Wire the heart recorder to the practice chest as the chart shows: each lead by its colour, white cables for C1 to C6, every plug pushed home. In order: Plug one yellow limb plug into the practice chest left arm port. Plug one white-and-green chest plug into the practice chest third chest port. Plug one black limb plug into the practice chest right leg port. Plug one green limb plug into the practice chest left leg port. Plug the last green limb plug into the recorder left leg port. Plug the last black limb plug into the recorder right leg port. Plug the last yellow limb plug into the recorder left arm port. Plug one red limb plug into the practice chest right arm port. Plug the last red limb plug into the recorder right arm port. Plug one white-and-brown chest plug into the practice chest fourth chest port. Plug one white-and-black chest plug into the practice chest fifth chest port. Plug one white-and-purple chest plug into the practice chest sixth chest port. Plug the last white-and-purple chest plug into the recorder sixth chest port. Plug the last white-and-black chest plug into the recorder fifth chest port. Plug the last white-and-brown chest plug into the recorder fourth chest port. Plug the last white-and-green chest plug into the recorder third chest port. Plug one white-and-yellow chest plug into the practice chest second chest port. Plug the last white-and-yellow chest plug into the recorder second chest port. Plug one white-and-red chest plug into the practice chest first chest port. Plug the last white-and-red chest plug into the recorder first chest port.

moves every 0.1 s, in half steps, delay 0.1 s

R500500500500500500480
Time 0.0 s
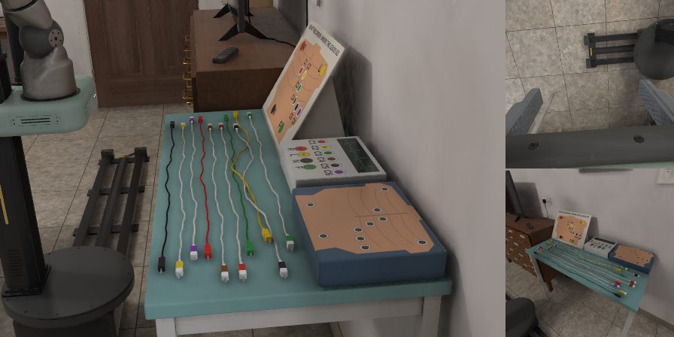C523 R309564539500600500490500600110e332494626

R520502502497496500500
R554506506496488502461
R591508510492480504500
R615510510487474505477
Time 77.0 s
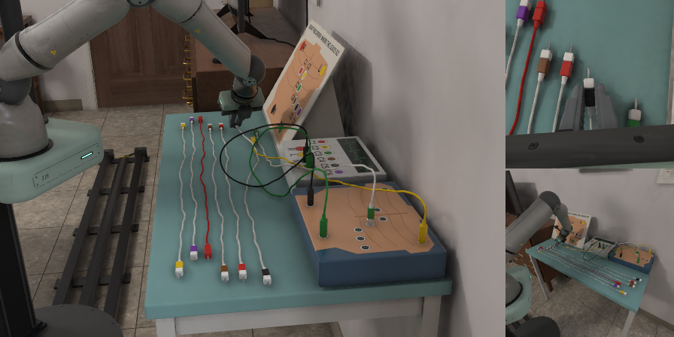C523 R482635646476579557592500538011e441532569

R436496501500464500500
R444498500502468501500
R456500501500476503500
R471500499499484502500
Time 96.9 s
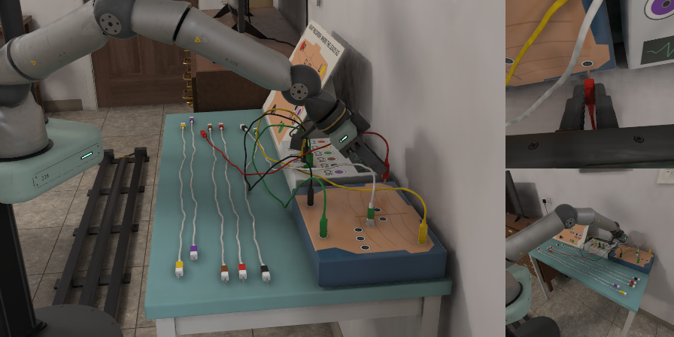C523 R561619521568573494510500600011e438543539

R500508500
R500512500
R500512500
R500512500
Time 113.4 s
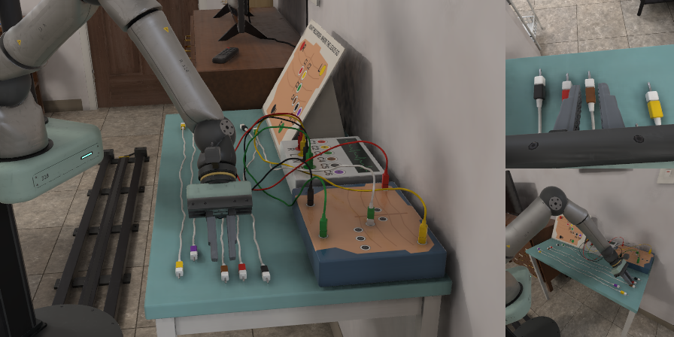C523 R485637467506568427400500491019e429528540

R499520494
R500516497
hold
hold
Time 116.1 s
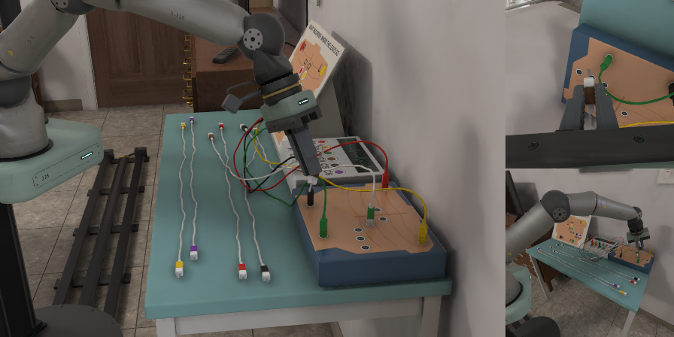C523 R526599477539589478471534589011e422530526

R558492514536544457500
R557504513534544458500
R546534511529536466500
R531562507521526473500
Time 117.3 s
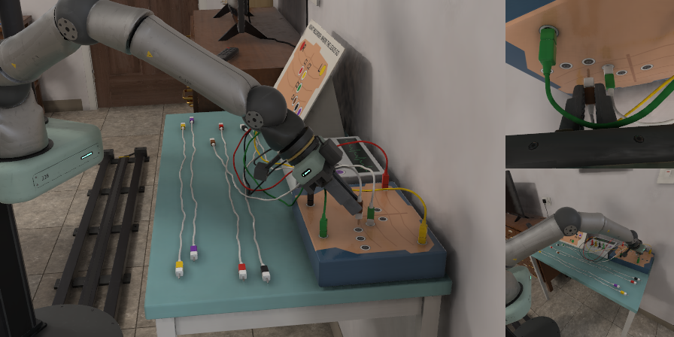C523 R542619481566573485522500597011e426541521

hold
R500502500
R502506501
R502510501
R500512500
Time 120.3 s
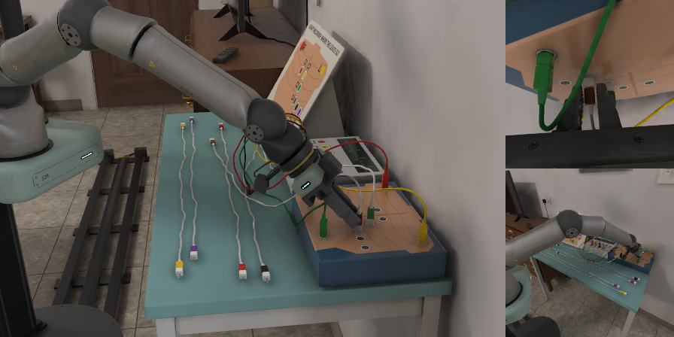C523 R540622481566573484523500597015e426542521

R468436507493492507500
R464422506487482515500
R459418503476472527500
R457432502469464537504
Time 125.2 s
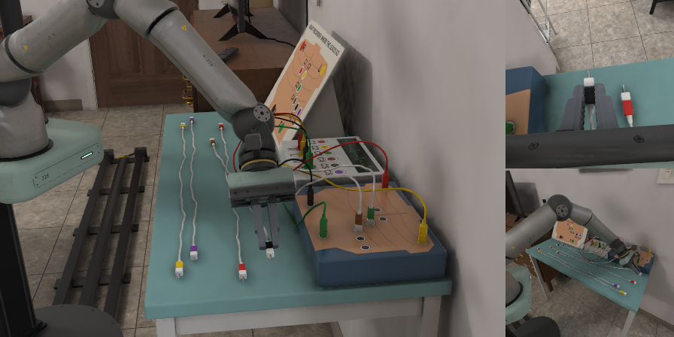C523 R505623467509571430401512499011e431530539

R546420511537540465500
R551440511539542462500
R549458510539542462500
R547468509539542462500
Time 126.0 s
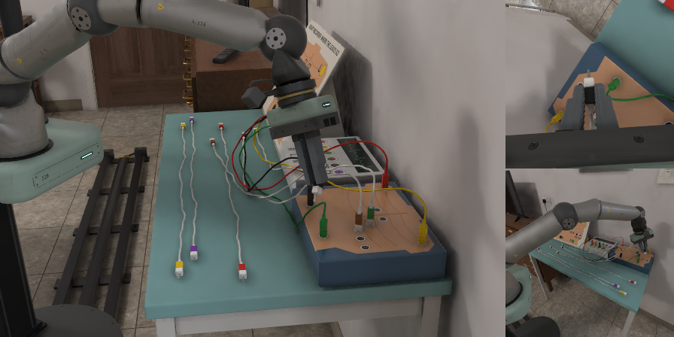C523 R527600471528593475446537576011e430541526

R541488504539542462500
R539488503540542460500
R540496506540542460500
R537508506539542462500
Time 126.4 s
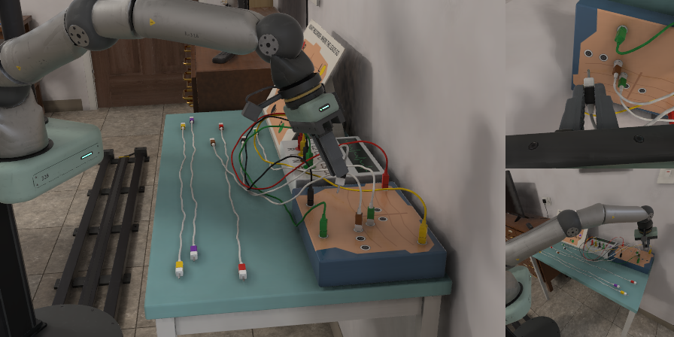C523 R535598472546588489480523595011e428544521

R531536505532534469500
R522560503522526476500
R513572502513516485500
R506566502507506493500
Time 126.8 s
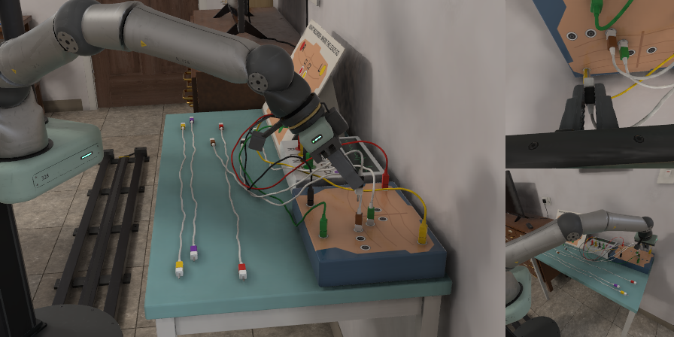C523 R541607473562578494506503600011e425546517

R501556498504502498500
R500542497501502498500
R500522500
R500506500
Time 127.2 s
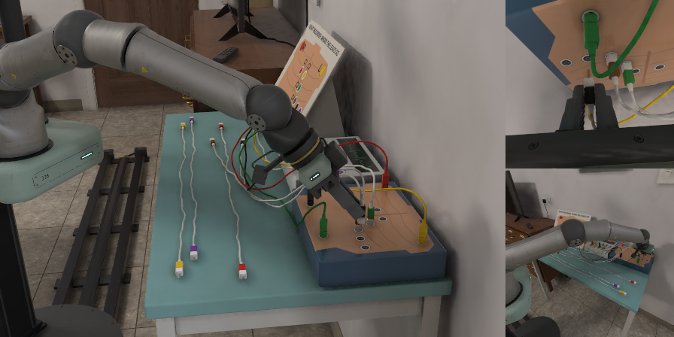C523 R541618473564577495509500600011e426551515

hold
hold
hold
R502504501
R502506501
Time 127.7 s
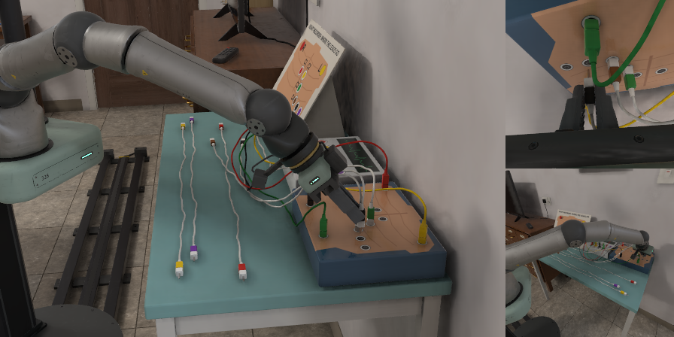C523 R542619473564577495509500600011e426551515

R500510500
R500510500
R500512500
R500512500
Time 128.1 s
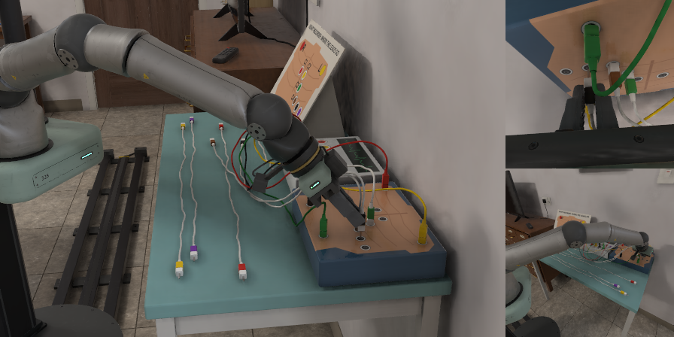C523 R542621473564577495509500600011e426552515

R500512500
R500512500
R500514500
R500516500
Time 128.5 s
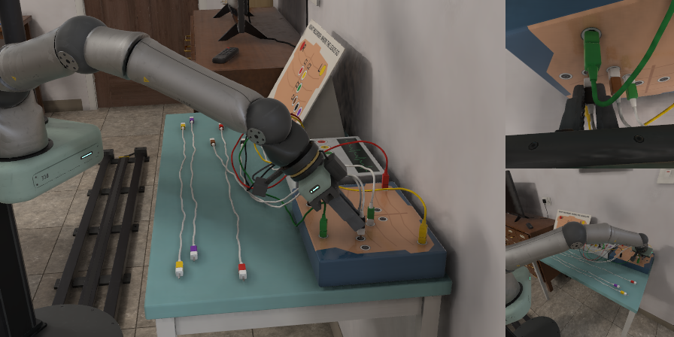C523 R542623473564577495509500600011e426553514

R500518500
R500520500
R500522500
R500526500
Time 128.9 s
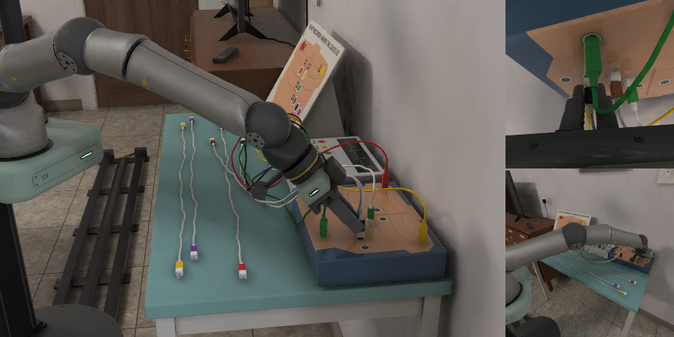C523 R542624473565576494509500600011e426553514

R500530500
R500528500
R500502500500500503500
hold
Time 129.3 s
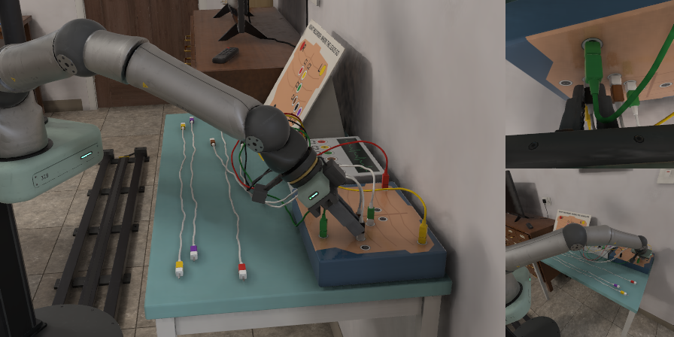C523 R542625473565576495509500600011e426553514

hold
hold
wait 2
R500502500499500502510
R500502500499500502504
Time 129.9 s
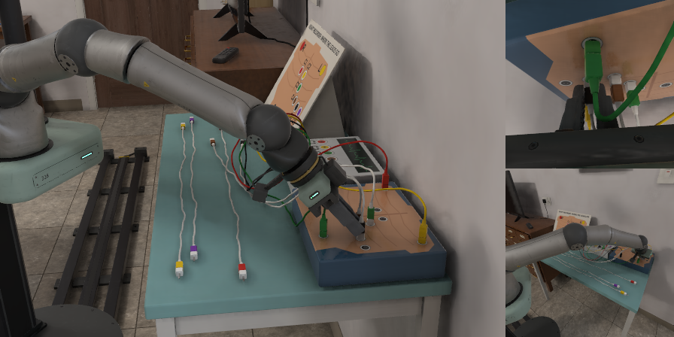C523 R542625473564577494509500600021e426553514

hold
hold
R494492501
R487480501
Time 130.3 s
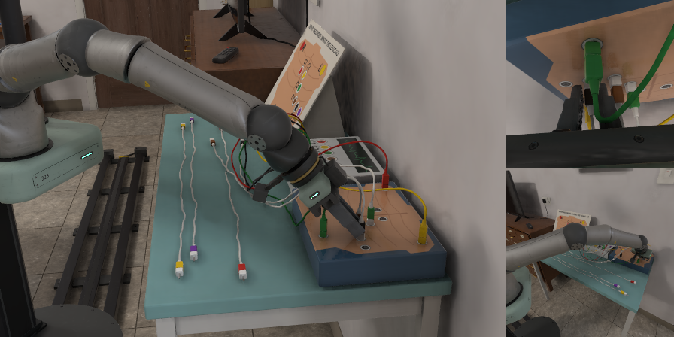C523 R541625473564577494509500600015e426553514

R479460502499498502500
R472440505495492507500
R465422505489484512500
R458412507481474521500
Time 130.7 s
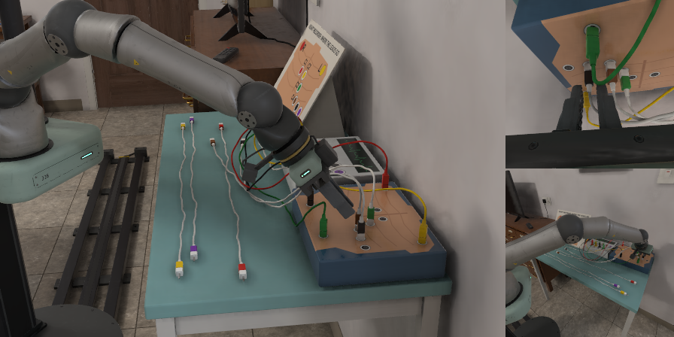C523 R535612474561579495502505600015e421542515

R448422515473464528504
R432454523467458533500
R417488527465456536500
R412510531464454538500
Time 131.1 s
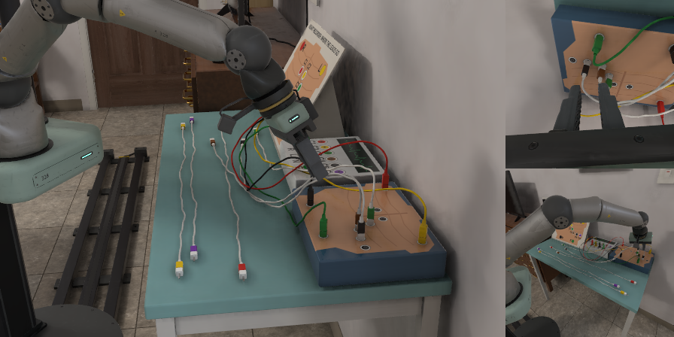C523 R521601478543590490469525592019e415528522

R409522532464454538500
R411528533464454538500
R411526533464452538500
R414526532464452538500
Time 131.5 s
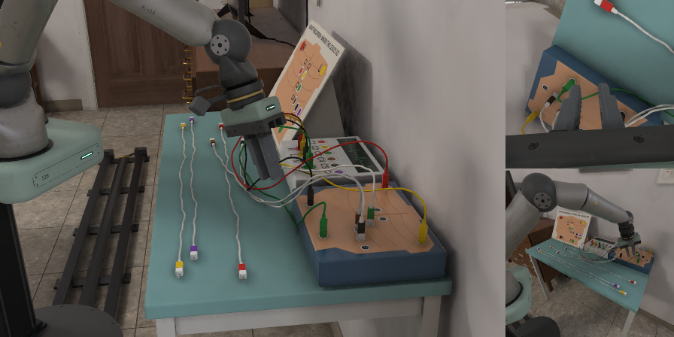C523 R498607486522594473428534561019e410515531

R414526532462454537500
R413526534464454538500
R412530531464454538500
R416540529464454538500
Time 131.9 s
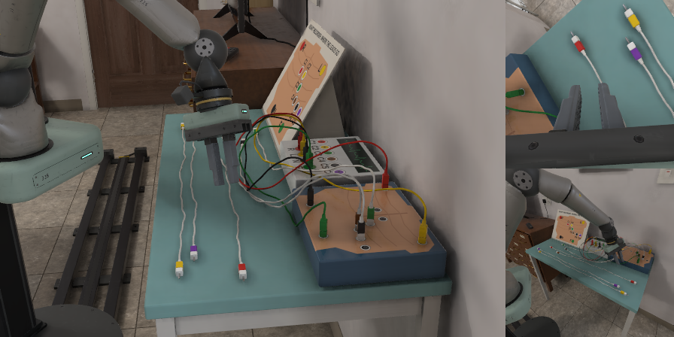C523 R479613492510587452405523522019e407506544

R427554524465456536500e514492539
R448572512468460531500
R470578501476468524500
R490564498483480517500
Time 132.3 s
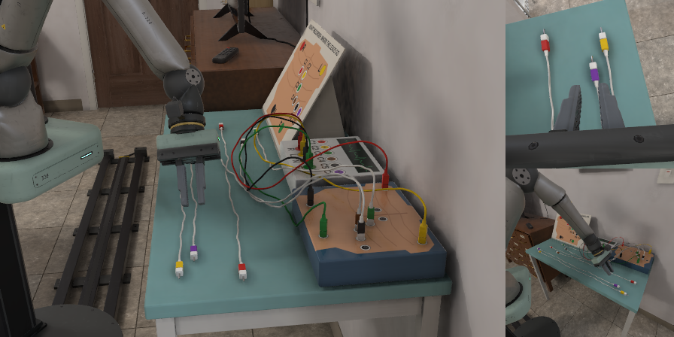C523 R469626495508578437400505493019e413508550

R498542496490490510500
R501520498
hold
hold
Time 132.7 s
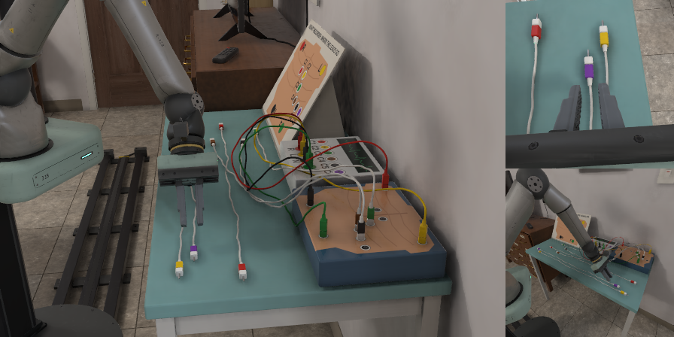C523 R469632494507575434401500489019e418512550

R502504480
R505508462
R504516456500502500500
R503518461
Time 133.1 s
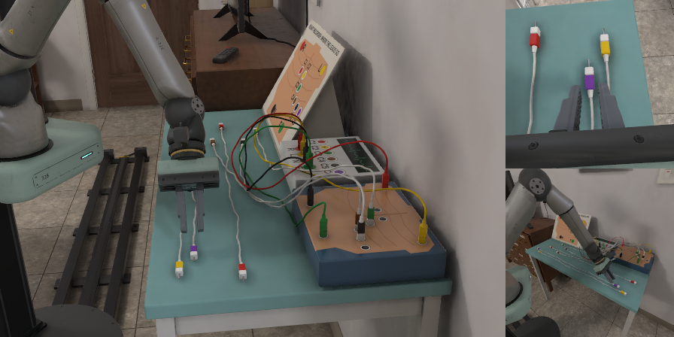C523 R470634487507575434401500490019e420514546

R502520472
R502522487
R501520496
R500516497
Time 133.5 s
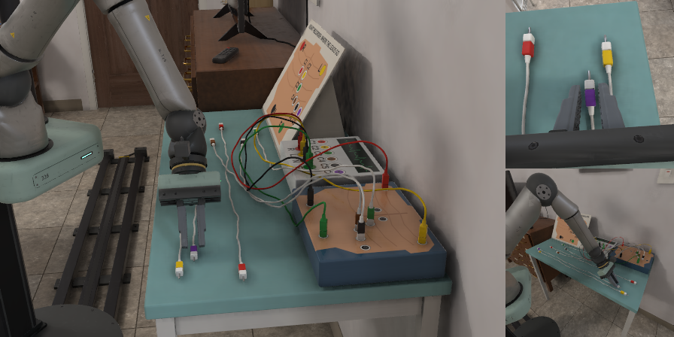C523 R470638483507575434401500490019e422518544

R501508498
hold
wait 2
R500500500500500500481
hold
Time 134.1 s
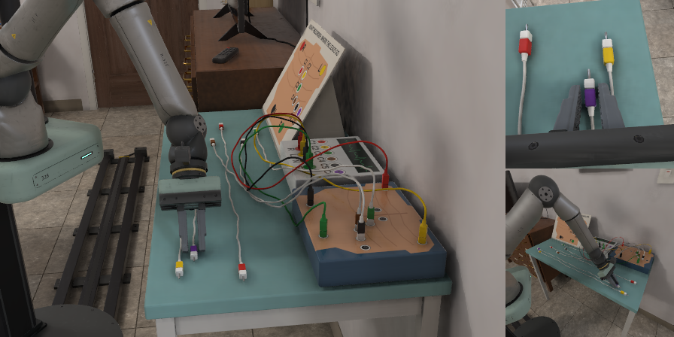C523 R470639483507575434401500490019e423519543

hold
hold
R500492500
R500476500
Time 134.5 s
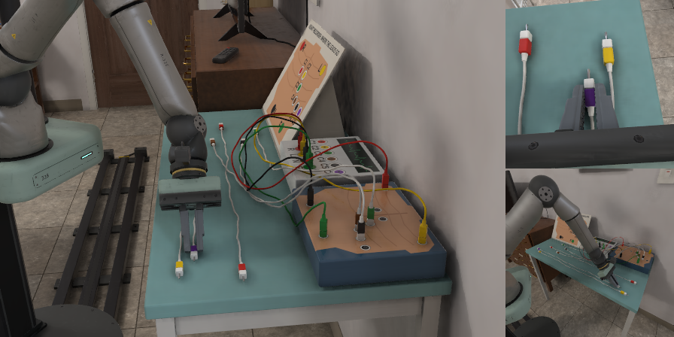C523 R470639483507575434401500490011e423518544

R508450499506506495500
R527424497516516487500
R543406494524524480500
R553402491530528475500
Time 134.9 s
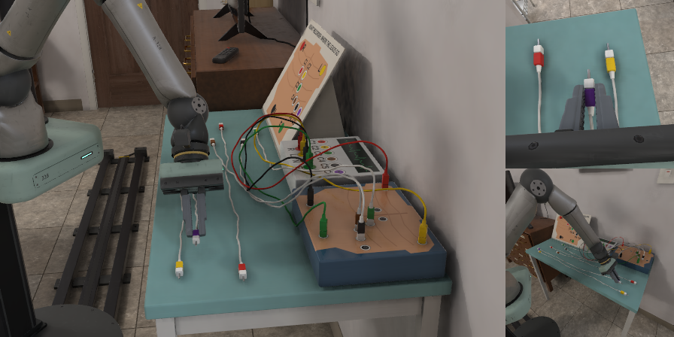C523 R474626483507580440400507498011e414511543

R565410487535532468500
R580424483540536464500
R589442482543538464500e492532435
R591462478544540462500
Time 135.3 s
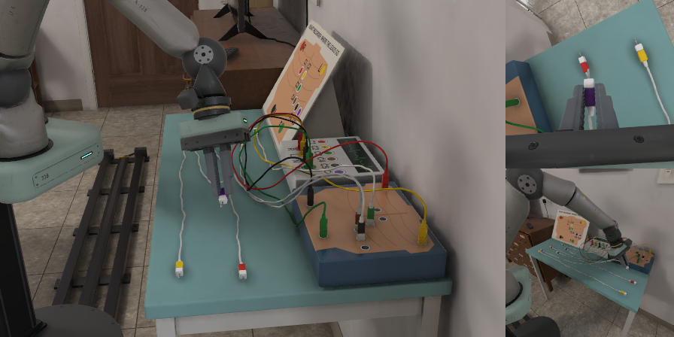C523 R490607480514591461408527528011e408513532

R591476476544542462500
R589484477544542462500
R585486477543542459500
R583486475543542459500
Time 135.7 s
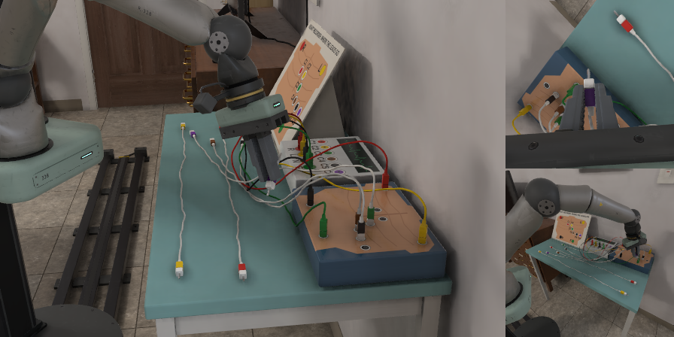C523 R512601475535593488436534569011e412526520

R583488475544542462500
R583490475544542462500
R582496474542542461500
R583504473542542461500
